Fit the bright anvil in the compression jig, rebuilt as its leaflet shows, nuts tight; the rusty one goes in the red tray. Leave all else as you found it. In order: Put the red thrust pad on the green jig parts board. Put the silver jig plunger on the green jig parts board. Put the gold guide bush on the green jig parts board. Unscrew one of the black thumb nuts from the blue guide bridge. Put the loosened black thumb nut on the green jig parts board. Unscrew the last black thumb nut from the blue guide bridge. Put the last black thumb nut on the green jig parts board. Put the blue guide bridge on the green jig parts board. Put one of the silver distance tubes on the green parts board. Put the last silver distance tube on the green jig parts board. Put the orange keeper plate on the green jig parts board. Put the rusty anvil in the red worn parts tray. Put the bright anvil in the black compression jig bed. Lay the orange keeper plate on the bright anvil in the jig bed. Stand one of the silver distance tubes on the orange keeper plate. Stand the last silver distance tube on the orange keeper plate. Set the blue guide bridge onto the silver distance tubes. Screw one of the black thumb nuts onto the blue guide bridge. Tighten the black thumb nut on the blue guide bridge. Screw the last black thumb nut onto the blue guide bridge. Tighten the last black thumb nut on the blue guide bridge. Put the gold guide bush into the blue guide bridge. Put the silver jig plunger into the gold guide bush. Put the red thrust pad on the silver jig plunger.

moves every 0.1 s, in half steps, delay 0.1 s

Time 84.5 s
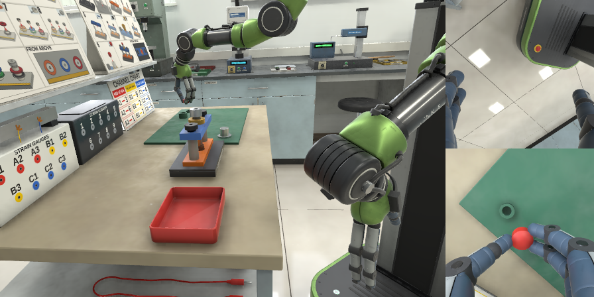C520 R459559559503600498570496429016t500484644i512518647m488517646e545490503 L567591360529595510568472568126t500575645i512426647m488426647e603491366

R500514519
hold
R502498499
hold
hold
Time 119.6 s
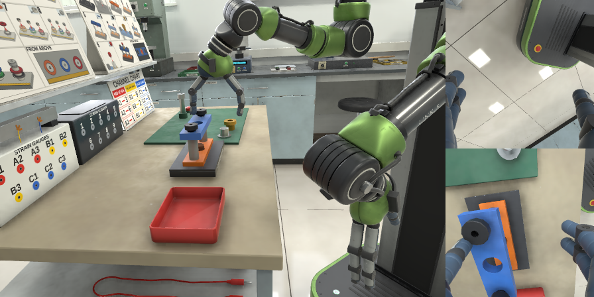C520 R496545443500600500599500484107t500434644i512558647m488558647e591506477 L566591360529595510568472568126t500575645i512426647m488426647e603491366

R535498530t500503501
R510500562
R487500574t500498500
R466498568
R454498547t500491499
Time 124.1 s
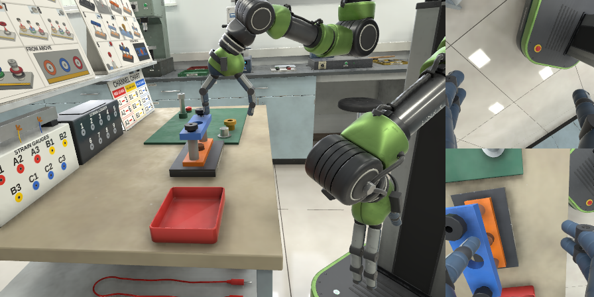C520 R503544443500600500599500484098t500442646i512558647m488558647e596506479 L567591360529595510568472568126t500575645i512426647m488426647e604491366

R466500568
R454498547t500492499
R455498507t500490499
R470498469t500495499
R494498440t500499500
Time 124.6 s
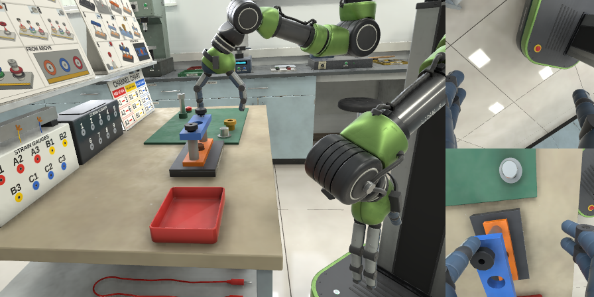C520 R496544454500600499599500484100t500441646i512558647m488558647e594506478 L567591360529595510568472568126t500575645i512426647m488426647e603490366

R516496427t500502500
R537498435
R551500457t500508501
R549500496t500507501
R535498530t500502500
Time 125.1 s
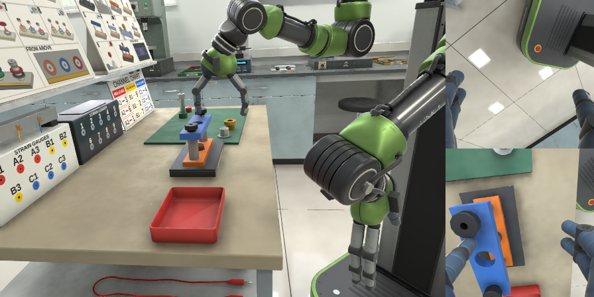C520 R499544441500600500599500485101t500440645i512558647m488558647e592506477 L567591360529595510568472568126t500575645i512426647m488426647e603491366

R509500560
R487500574t500499500
R466500568t500497500
R455500549t500492499
R464500525t500492499
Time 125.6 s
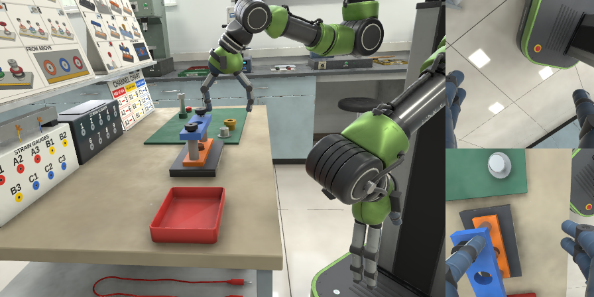C520 R501544452500600500599500484094t500447646i512558647m488558647e598506479 L567591360529595510568472568126t500575645i512426647m488426647e603490366

hold
Rt500499500
R504496502t500501500
hold
R496498498t500505500i500496500m500496500
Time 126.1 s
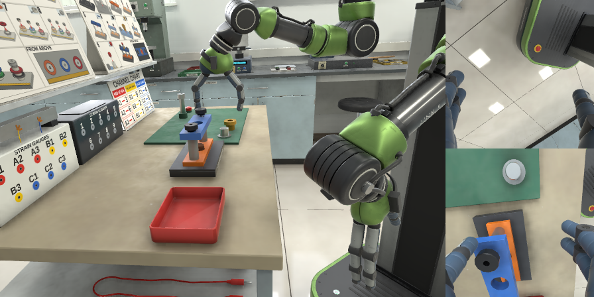C520 R496544455500600500599500484101t500439645i512558647m488558647e595506478 L567591360529595510568472568126t500575645i512426647m488426647e603491366

R466500483t500513500i500489500m500488500
R437500470t500513500i500489500m500488500
R431500467t500513500i500489500m500488500
R445500475t500512500i500488500m500488500
R471498487t500512500i500488500m500488500
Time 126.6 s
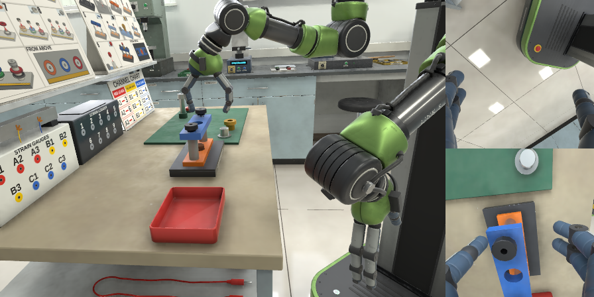C520 R488544452500600500599500484076t500454645i512547647m488546647e586506475 L567591360529595510568472568126t500575645i512426647m488426647e603491366

R490498495t500512500i500488500m500488500
Rt500512500i500488500m500488500
R503498501t500512500i500488500m500488500
Rt500512500i500488500m500488500
Rt500511500i500487500m500488500
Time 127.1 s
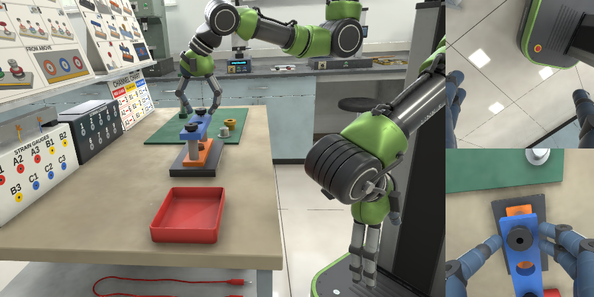C520 R484544450500600500599500484039t500472645i512529647m488528647e582506474 L567591360529595510568472568126t500575645i512426647m488426647e603491366

R500494500500500496500t500503499i500497499m500498499
R503490501499500491500t500506497i500497498m500497498
R503488501t500511495i500493496m500494497
R503488501500500496500t500514494i500490496m500491497
Rt500512496
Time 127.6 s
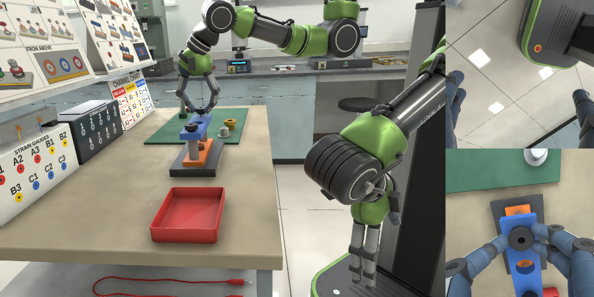C520 R483543450504600499599496484024t500479644i512522646m488520646e580505473 L567591360529595510568472568126t500575645i512426647m488426647e603491366

Rt500512496i500488497m500490497
hold
hold
R502486503t500507499i500491498m500494499
R499478510
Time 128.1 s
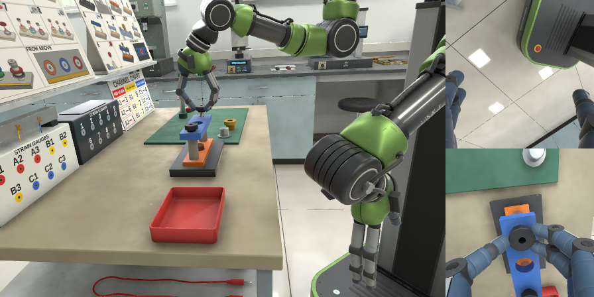C520 R484543450504600499599495484023t500481644i512522646m488519645e579505473 L567591360529595510568472568126t500575645i512426647m488426647e603491366

R492478529498502501500t500508498m500495499
R483488553498504501500t500510496m500494498
R475506578498508501500t500511496i500490497m500493498
R470524596498508501500t500513495i500489496m500492497
R468546597498508501500i500488496m500491497
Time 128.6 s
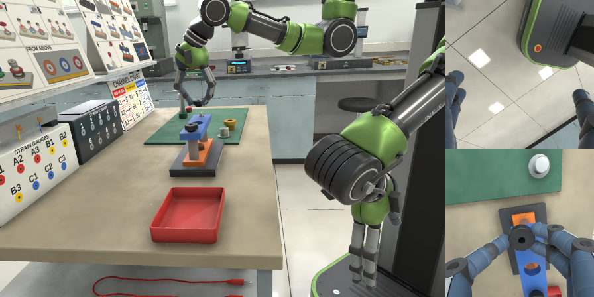C520 R481540458504600498598496482023t500480644i512522646m488519646e578505474 L567591360529595510568472568126t500575645i512426647m488426647e603491366

R473566587501506502500t500514496i500486496m500490497
R483590560501504502500
R491604536501504502500
R499600514
R502584503
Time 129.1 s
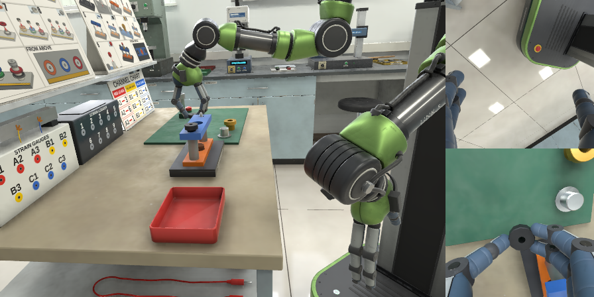C520 R475556475504600497597495478022t500481645i512522647m488519646e576505476 L567591360529595510568472568126t500575645i512426647m488426647e603491366

R503558498
R503536498
R502516499
hold
hold
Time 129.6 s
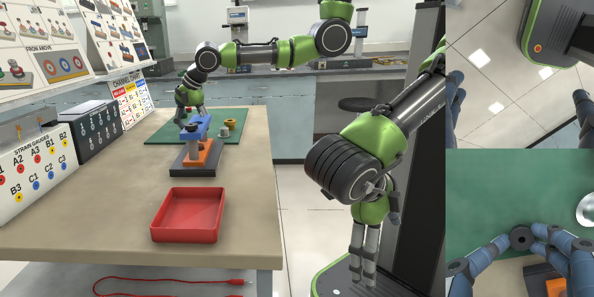C520 R475570475504600498597496477022t500481645i512522647m488519646e576505476 L567591360529595510568472568126t500575645i512426647m488426647e603491366

hold
Rt500507498i500493498m500495499
R504496500t500501500i500499500m500499500
R504494500t500499500i500501500m500501500
R503490501t500498500i500503500m500503500
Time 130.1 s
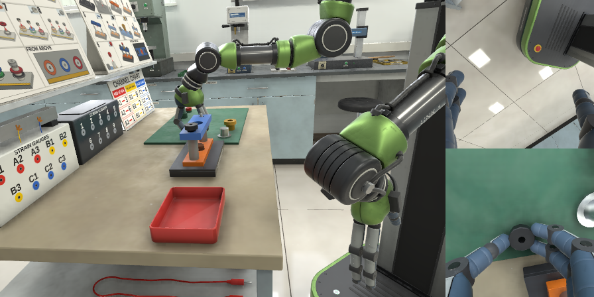C520 R475570475503600498597496477024t500480645i512522647m488519646e576505476 L567591360529595510568472568126t500575645i512426647m488426647e603491366

R502480499t500497500i500504500m500504500
R502468499t500491500i500508500m500508500
R502446499t500489500i500508500m500509500
R502426496t500492500i500505500m500508500
R503408486500504500500
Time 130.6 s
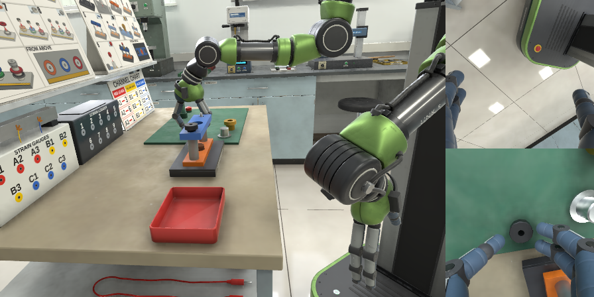C520 R475565475503600498597496477040t500471646i512530647m488527646e577505476 L567591360529595510568472568126t500575645i512426647m488426647e603491366

R505404469500508500500
R508408444500516500500t500499500
R510418421502522499500
R512432401502528499500
R514448388502532499500
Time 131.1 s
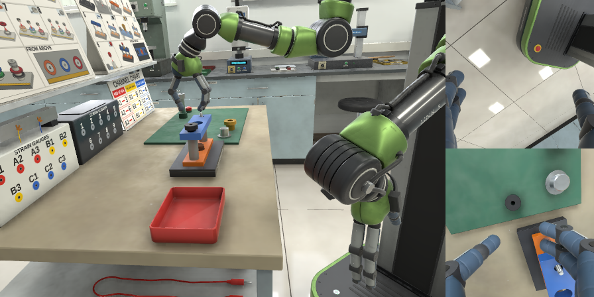C520 R476545467503600498595497469047t500467646i512532647m488532646e575505474 L567591360529595510568472568126t500575645i512426647m488426647e603491366

R515464378502534499500
R515478376503536501500
R514488374501536502500
R514494374501536502500
R514498381501534502500
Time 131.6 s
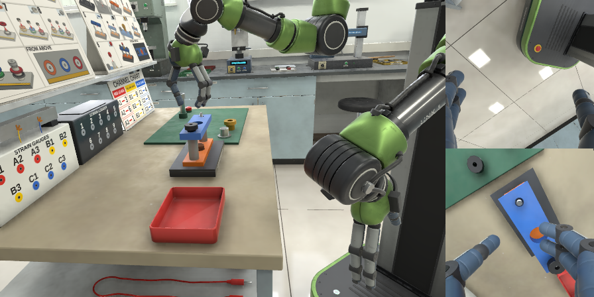C520 R478537440502600499583498445048t500467645i512532647m488532646e568503466 L567591360529595510568472568126t500575645i512426647m488426647e603491366

R514502393501530502500
R511510423501522502500
R508514453501514502500
R505512481
hold
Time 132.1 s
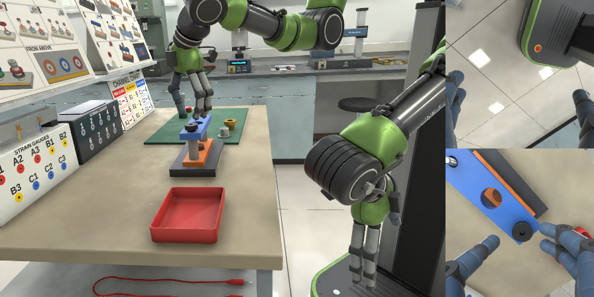C520 R480539418500600500570500429048t500467645i512532647m488532646e562499456 L567591360529595510568472568126t500575645i512426647m488426647e604491366

hold
hold
R500506500
R497514499
R497520502
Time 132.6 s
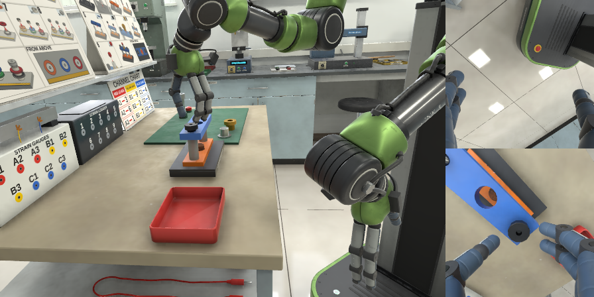C520 R480540418500600500570500428048t500467645i512532647m488532646e562499455 L567591360529595510568472568126t500575645i512426647m488426647e604491366

R498520501
R501518502
R501516502
hold
hold
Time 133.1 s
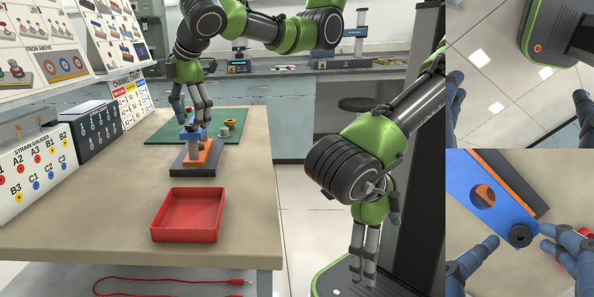C520 R480544418500600500570500428048t500467645i512532647m488532646e562499455 L567591360529595510568472568126t500575645i512426647m488426647e604491366

hold
R503502501t500504500i500495499m500496500
R503504501t500512500i500487499m500488500
R503504501t500512500
R503502501t500512500i500488500m500488500
Rt500503499i500498500m500498500
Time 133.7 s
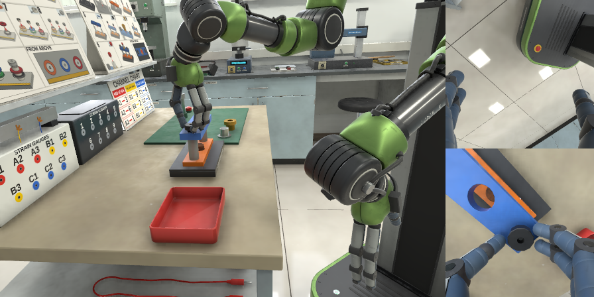C520 R480546418500600500570500428029t500476646i512522646m488523647e562499456 L567591360529595510568472568126t500575645i512426647m488426647e604491366

R503500501500498500500t500511495i500492497m500493497
R503500501500488500500t500520491i500485494m500487495
R503498501500472500500t500520491i500485494m500487495
R503498501500446500500t500520492i500484494m500486495
R502498499500422500500
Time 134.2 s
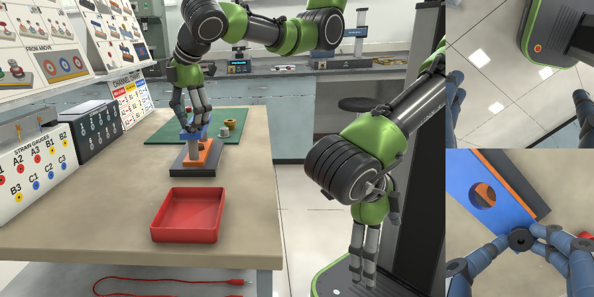C520 R480546418500600500574500433022t500480644i512520646m488519646e563499456 L567591360529595510568472568126t500575645i512426647m488426647e603491366

R502498499498408501500t500522490i500481493m500484494
R502498499498406501500t500525489i500479492m500482493
R502496499499424503500t500528487i500477491m500480492
R502496499499446503500t500527487
R503498501499470503500
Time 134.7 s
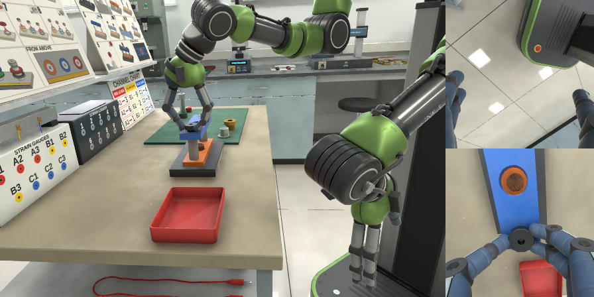C520 R480546418501600500600499490021t500481644i512520646m488518646e569502462 L567591360529595510568472568126t500575645i512426647m488426647e604491366

Rt500522491i500481493m500484494
Rt500519492i500483494m500487495
hold
hold
R503498501500494500500t500510497i500491498m500493498
R503496501500488500500t500500501i500499500m500499500
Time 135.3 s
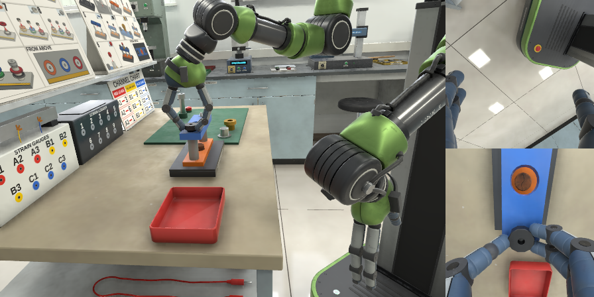C520 R480546418500600500600500503021t500480644i512520646m488519646e570503464 L567591360529595510568472568126t500575645i512426647m488426647e603491366

R508496502t500499500i500501500m500501500
R513496506t500498500i500502500m500503500
R522496512t500497499i500504500m500504500
R526496519t500493499i500509500m500509500
R534498529t500485499i500516500m500517500
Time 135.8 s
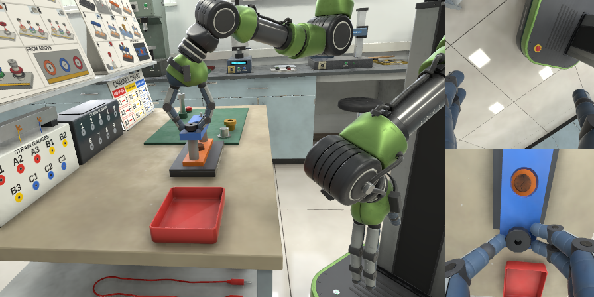C520 R481545418500600500600500509031t500474646i512522646m488521646e572503465 L567591360529595510568472568126t500575645i512426647m488426647e604491366

R540498534t500476499i500522500m500523501
R543500535t500468498i500526500m500527501
R539498525i500522500m500522500
R524500497t500491500
R512498467t500502501
